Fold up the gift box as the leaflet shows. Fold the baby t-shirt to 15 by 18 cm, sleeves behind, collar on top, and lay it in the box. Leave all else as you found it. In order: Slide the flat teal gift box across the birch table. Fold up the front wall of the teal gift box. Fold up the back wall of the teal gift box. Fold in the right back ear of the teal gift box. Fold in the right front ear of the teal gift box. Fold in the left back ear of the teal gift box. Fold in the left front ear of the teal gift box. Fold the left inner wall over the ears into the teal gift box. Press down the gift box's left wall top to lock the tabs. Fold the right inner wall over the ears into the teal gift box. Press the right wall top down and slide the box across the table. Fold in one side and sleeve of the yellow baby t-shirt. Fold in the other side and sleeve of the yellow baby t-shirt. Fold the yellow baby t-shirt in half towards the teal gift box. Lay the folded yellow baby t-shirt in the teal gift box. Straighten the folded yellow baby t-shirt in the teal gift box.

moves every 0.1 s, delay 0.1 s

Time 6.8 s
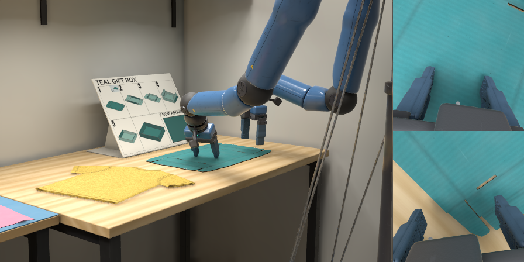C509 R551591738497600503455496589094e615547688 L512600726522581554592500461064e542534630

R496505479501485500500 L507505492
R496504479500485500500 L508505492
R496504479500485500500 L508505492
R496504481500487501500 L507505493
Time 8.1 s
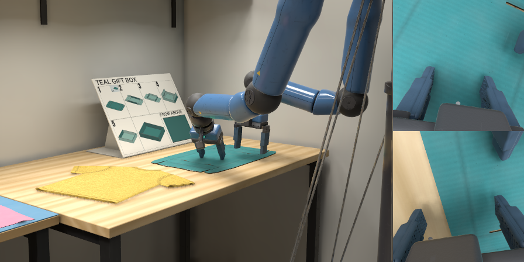C509 R548595719495600504421494561094e621548683 L516600721522581554592500461064e546538623

R497505503 L503506498
R496508505500499500500
R495509506 L502507498
R496509505 L502508498
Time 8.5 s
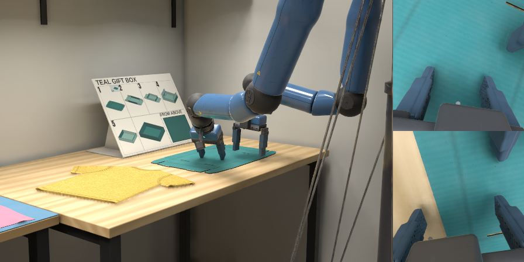C509 R546597721495600503421494561094e620548683 L516600721522581554592500461064e546538623

R497509504500499500500
R498509503
R498507502
R498505501
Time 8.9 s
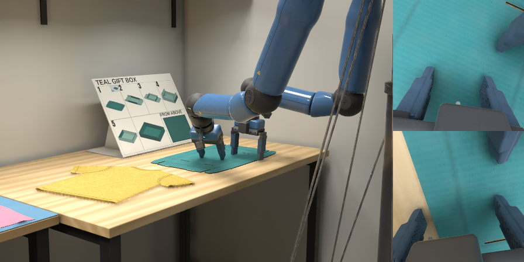C509 R545601722495600503420494560094e619548684 L516600721522581554592500461064e546538624

R499503501
hold
hold
R498501502
R496501503
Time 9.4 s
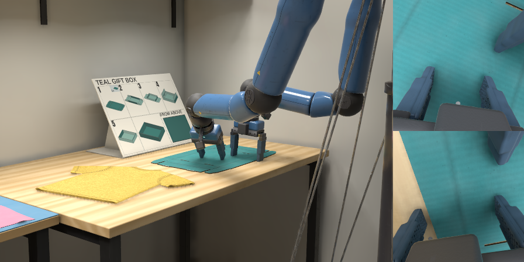C509 R545602722496600503420494560094e618548684 L516600721522581554592500461064e546538624

R496501503
R496501503
R497501503
hold
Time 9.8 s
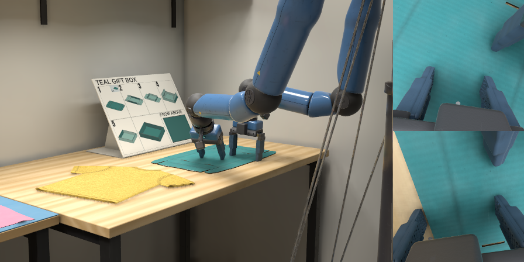C509 R544602723496600503420495560094e617548685 L516600721522581554592500461064e546538624

R498501502
hold
R498500502
R498499502
R498498502
R498497502
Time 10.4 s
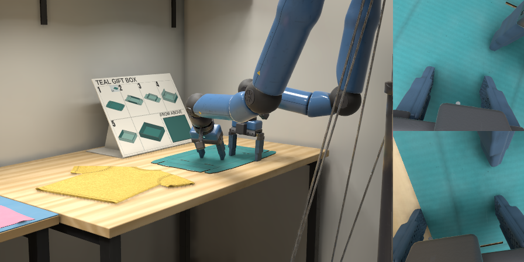C509 R544602723496600503420495560094e617547685 L516600721522581554592500461064e546538624

R498496502
R498495502
R498494502
R498495502
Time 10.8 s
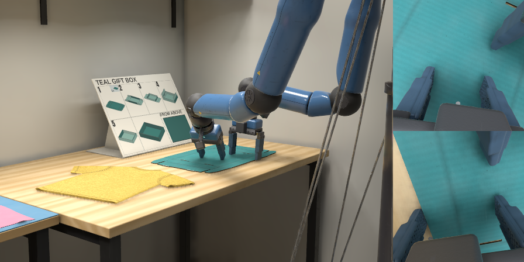C509 R543600724495600503420494560094e617547685 L516600721522581554592500461064e546538624

R498496501
R498495501
R498494502
R498495502
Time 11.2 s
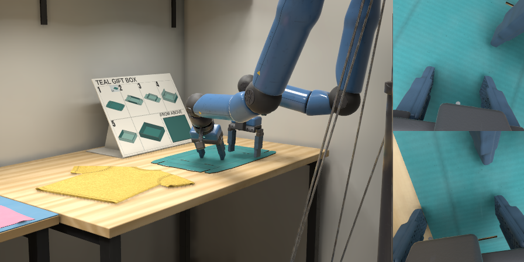C509 R543598724495600503420494560094e616547685 L516600721522581554592500461064e546538624

hold
R499500501
hold
hold
R502502498
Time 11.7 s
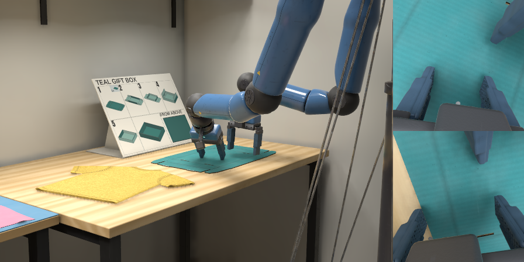C509 R542597725495600503420494560094e615547686 L516600721522581554592500461064e546538624

R504505497
R505508497
R504509497
R502509498
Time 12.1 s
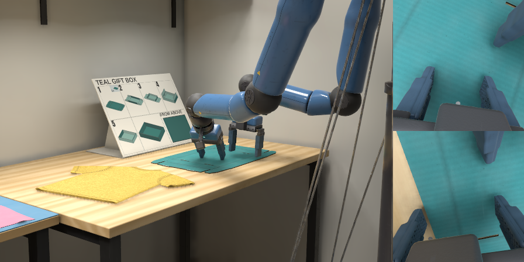C509 R544599723495600504420494560094e617548685 L516600721522581554592500461064e546538624

R501508500
R499505501
hold
R498501502
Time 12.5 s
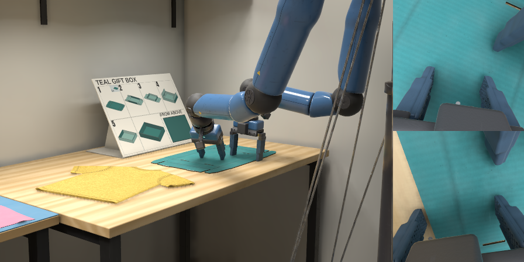C509 R545602723495600503420494560094e618548684 L516600721522581554592500461064e546538624

R497501503
R496500503
R496500503
hold
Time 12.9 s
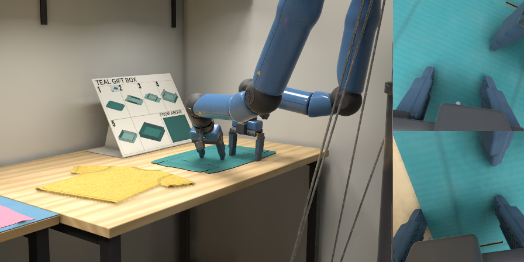C509 R544602723495600503420494560094e617547685 L516600721522581554592500461064e546538624

R496500503
hold
hold
R496499503
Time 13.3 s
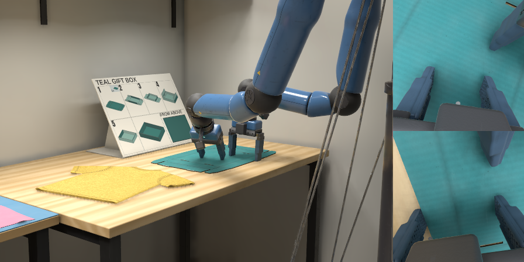C509 R544602724496600503420495560094e616547685 L516600721522581554592500461064e546538624

R496498503
R496497503
R496496502
R496495502
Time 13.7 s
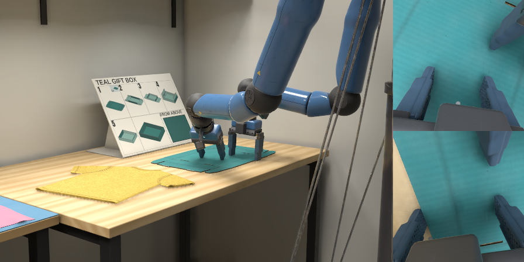C509 R543602724496600503420495560094e616547685 L516600721522581554592500462063e546538624

R496495503
R496494503 L503508498
R497495502
R499496501
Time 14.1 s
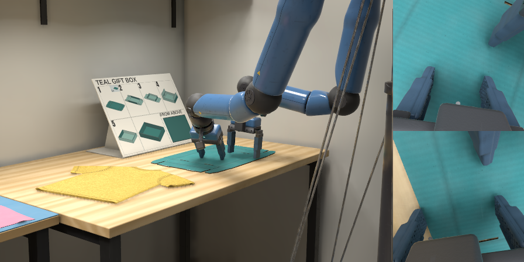C509 R542599724495600503420494560094e616547686 L516600721522581554592500462063e546538623

R499496501
R498496502
R498495502
R498496502
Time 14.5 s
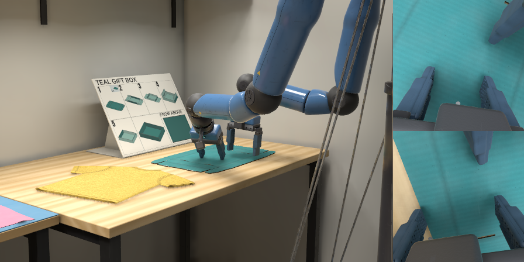C509 R542597725495600503420494560094e615547686 L516600721522581554592500462063e546538623

R498497502
hold
hold
R499500500
hold
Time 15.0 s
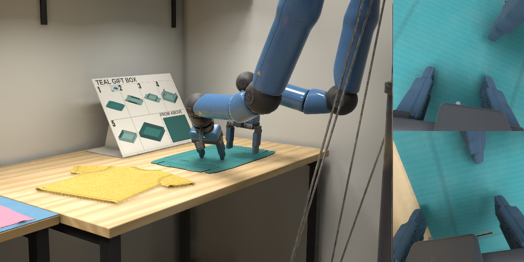C509 R541596725495600503420494560094e614547686 L516600721522581554592500462063e546538623

hold
hold
R500502495 L503509498
R500504490
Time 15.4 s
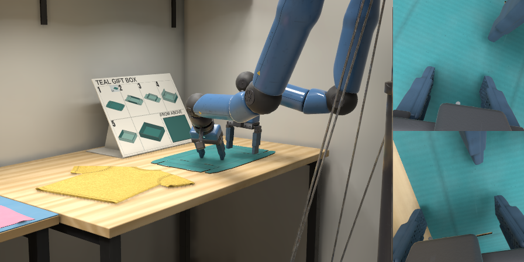C509 R541596725495600503420494560094e614547686 L516600721522581554592500462063e546538623

R500507488 L503510498
R499510488500499500500
R499511493 L503511498
R500510498
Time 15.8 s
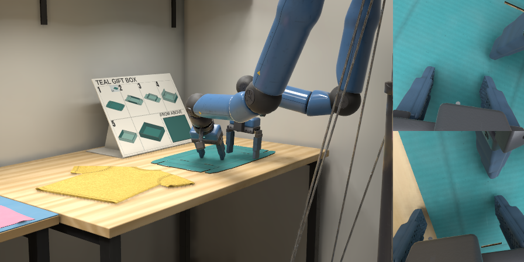C509 R541599719495600504420494559094e616547685 L516600721522581554592500462063e546538624

R499508500
R498504501
R497501503
R497501503
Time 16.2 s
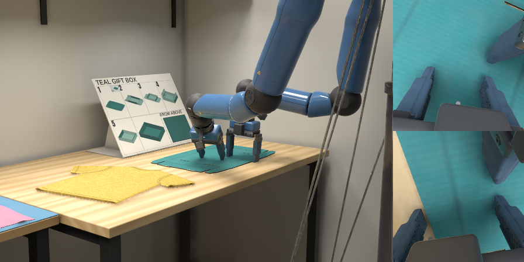C509 R541602719495600504420494559094e617547685 L516600721522581554592500462063e546538624

R496501504
R496501504
R496501503500500500500
R495501504
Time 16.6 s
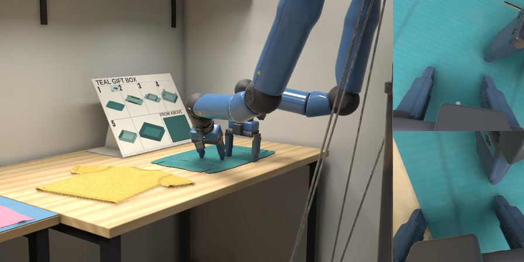C509 R540602720496600503420495559094e615547685 L516600721522581554592500462063e546538624

hold
R495500504
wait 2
R495498504
R495496504
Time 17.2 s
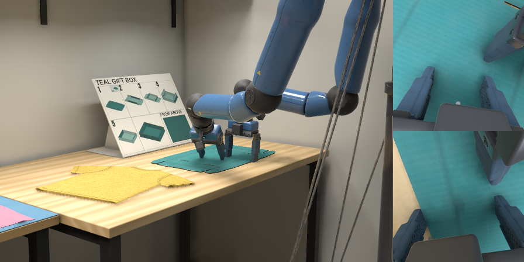C509 R540602720497600502420496559094e614547686 L516600721522581554592500462063e546538624

hold
hold
hold
R496497503
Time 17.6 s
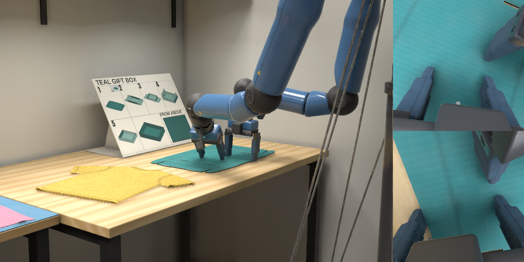C509 R540601720496600503419496559094e614547686 L516600721522581554592500462063e546538624

R496496503
hold
hold
R495496503
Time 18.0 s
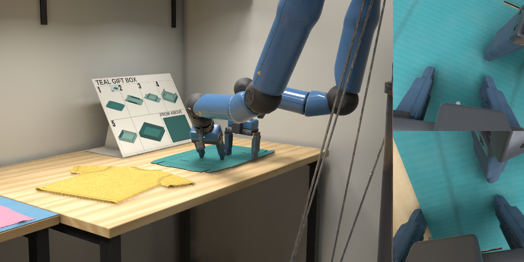C509 R540601720496600503420495559094e615547686 L516600721522581554592500462063e546538624

R495495503
R495496503
hold
hold
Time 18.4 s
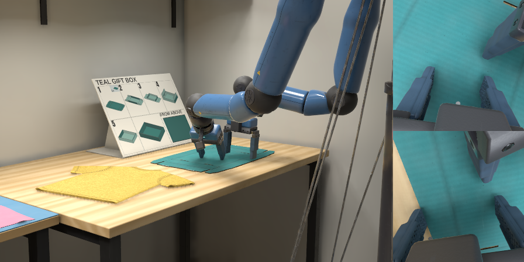C509 R539599721495600503420494559094e614547686 L516600721522581554592500462063e546538624

hold
R501501498 L503511498499501501531
R503502495
R503503495
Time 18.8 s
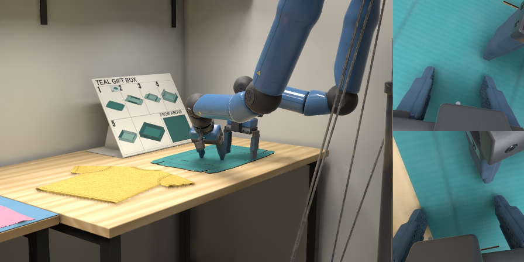C509 R539599720495600503420494559094e614547686 L516600721522581554592500462063e546538623

R502505497500499500500
R500506500
R499505501 L503512497
R499503501 L503513497
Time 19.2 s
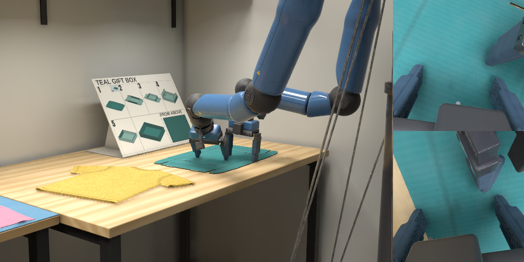C509 R540601719495600504419494558094e616547685 L516600721523581554592500461093e546538624

L503514497498500501500
R497503502 L503516497
R496503503 L503517497
R495503504 L504517497
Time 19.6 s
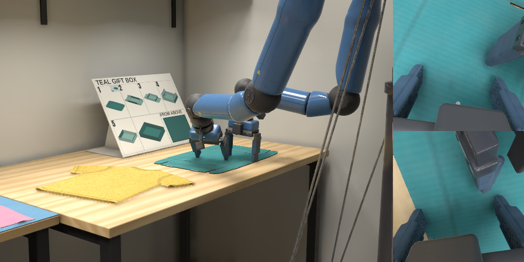C509 R540601719496600503419495558094e615547685 L516600721523581554592500461093e546538624

R493503505
R492503506 L505517496
R492503507
R493503507
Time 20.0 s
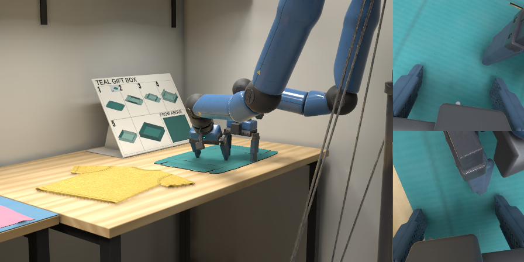C509 R539601719497600502419496558094e614547686 L516600721523581554592500461093e546538624

R494503505 L506517496
hold
R495503504
hold
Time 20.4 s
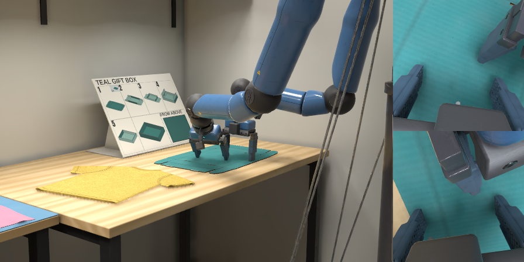C509 R538601720497600502419496558094e612547687 L516600721523581554592500461093e546538624

hold
R497500503
R497498503
hold
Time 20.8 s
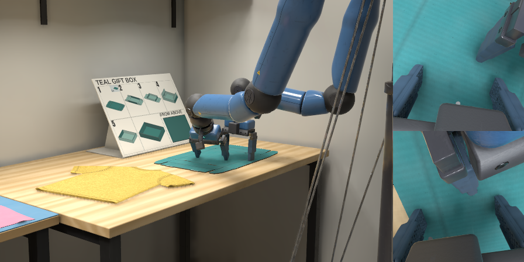C509 R537601721496600503419495558094e612547687 L516600721523581554592500461093e546538624

hold
hold
hold
hold
R499501502
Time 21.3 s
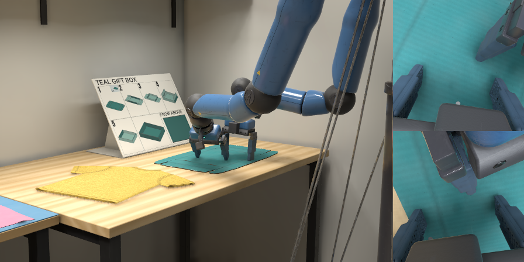C509 R537601721495600504419494558094e612547686 L516600721523581554592500461093e546538624

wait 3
R502500500
R505498497
R507498495
R508499495500500501500
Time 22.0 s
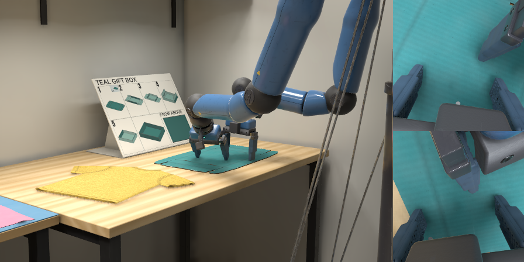C509 R538600720495600504419494558094e614547686 L516600721523581554592500461093e546538624

R509501495
R507502495500499500500
R504504497
R502506499
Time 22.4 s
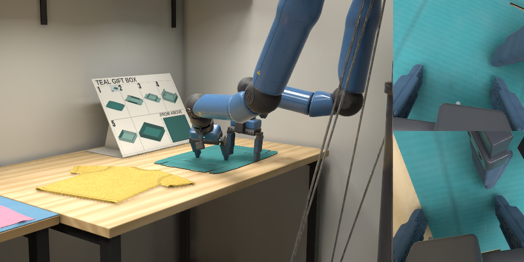C509 R542600717494600504419493558094e618548684 L516600721523581554592500461093e546538624

R501506501
R499504501
R497502502
R496502503
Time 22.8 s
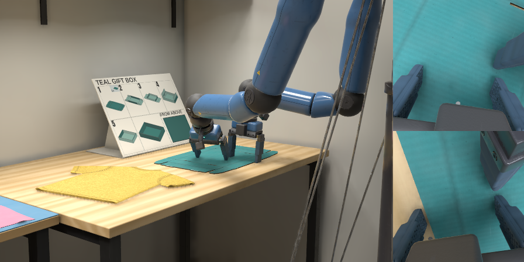C509 R543602717495600504419493558094e619548683 L516600721523581554592500461093e546538624

R494502505
R494502505
R494502505
R493501506
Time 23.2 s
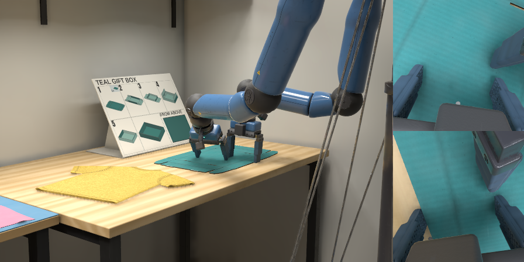C509 R542602718496600503418495558094e617548684 L516600721523581554592500461093e546538624

R492501507
R491501507
hold
hold
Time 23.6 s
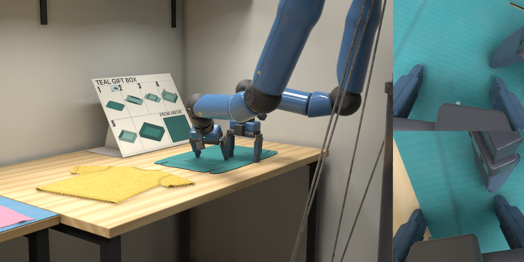C509 R542602718497600502419496558094e616547685 L516600721522581555592500462092e546538624

R491498507
R490496507
R491496507
R501503500499500499500 L499501502500500500500
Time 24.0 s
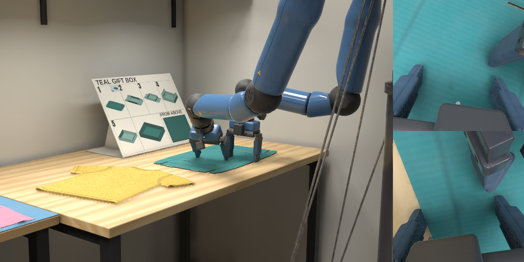C509 R541602718497600503418496558094e616547685 L516600721523581554593500462093e546538624

hold
hold
hold
hold
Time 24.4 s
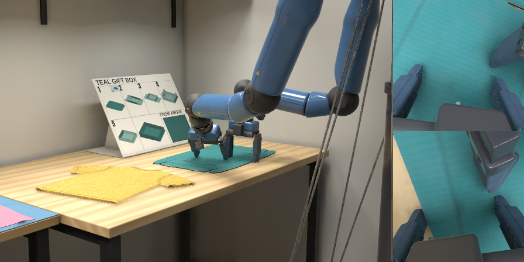C509 R541602719498600502418498558094e615547685 L515600721523581555593500462094e546538624

R500500499501500502500 L501505500
R499499500502499503500 L501508500
R498500501502499502500 L501511499
L501514499
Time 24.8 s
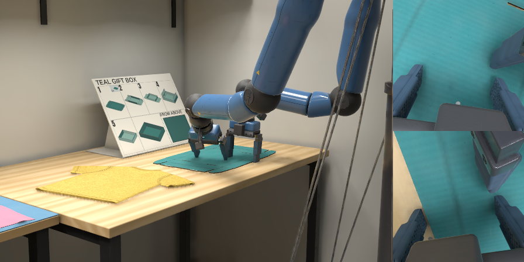C509 R541602718495600503418494557094e617547684 L516600721523580555593500462094e545538624

R497502502 L502514499
R496502504 L503514498
R495502505 L504514497498501501500
R495502505 L505514496
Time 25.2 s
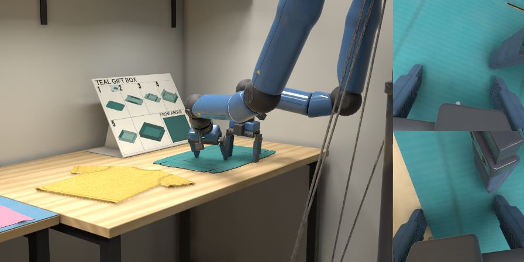C509 R541602718495600504418494557094e616547685 L516600721523580556593500462094e545537624

R494501505 L506514496498502500500
R493501506 L507515495
hold
L507515495
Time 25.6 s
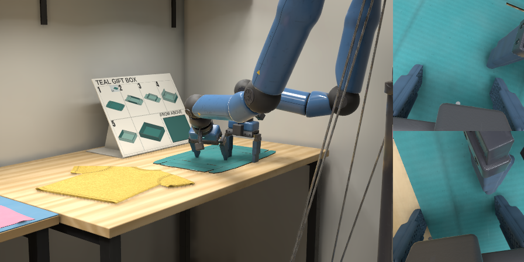C509 R541602718497600502418496557094e615547685 L516600721523580556592500462093e545538624

R493500506502500503500
hold
hold
R493498506
R493496506
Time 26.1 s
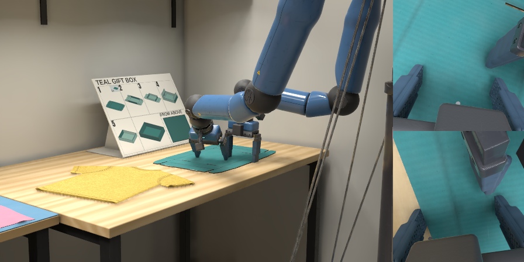C509 R541602718497600502418496557094e615547685 L516600721523580556592500461093e546538624

R493496505
R493497505
hold
hold
hold
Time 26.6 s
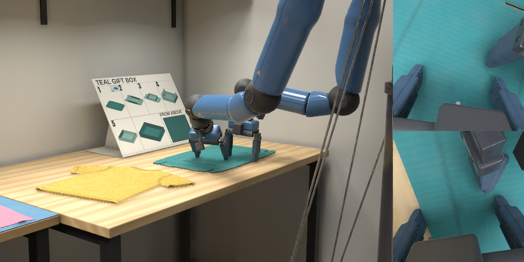C509 R540601719496600503418495557094e615547685 L516600721523580556592500462093e546538624

R493496505
R493494505
hold
hold
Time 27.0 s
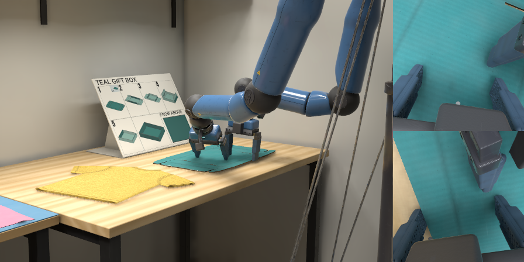C509 R540601719496600503418495557094e615547685 L516600721523580556592500462093e546538624

hold
R493495505
R492494506
hold
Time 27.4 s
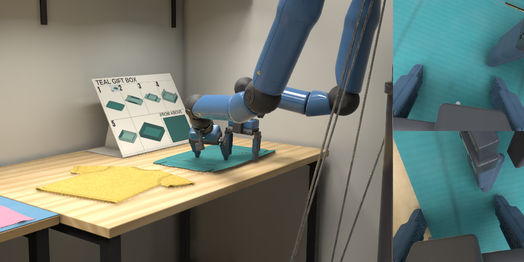C509 R540600719496600503418495557094e615547685 L516600721523580556592500462093e546538624

R501503499499500499500 L498501502500500500500
hold
hold
hold
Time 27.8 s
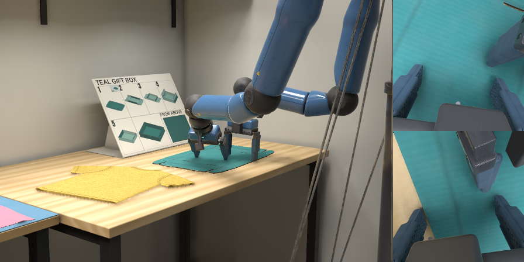C509 R540600719497600502418496557094e615547685 L516600721523580556593500462094e546538623

hold
R503500501501504500500 L501503500
R506500501501507501500 L501505500
R506502501501510501500 L501506500
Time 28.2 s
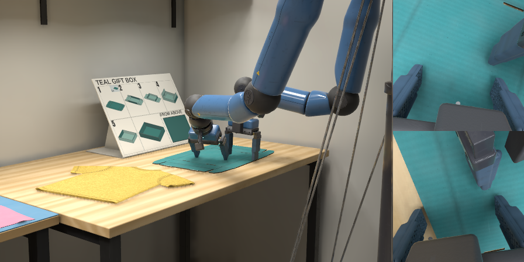C509 R541600719496600503420495560094e615547685 L516600721523580556592500462094e546538623

R504503502500512501500 L501508500
R502505502500509501500 L501510500
R500506502500505500500 L501511500
R498504502 L501512500
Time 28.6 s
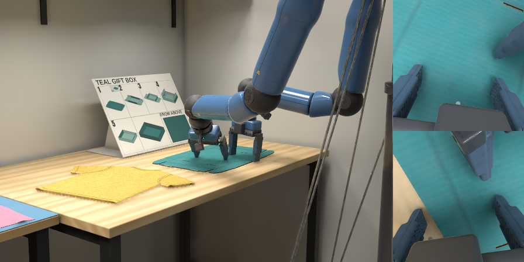C509 R543601719495600505429493571094e618548684 L516600721523579557592500462094e545538624

R496502503 L502512499
R495501504500500500500 L503512499499501500500
R495501504 L504512498
R496501503
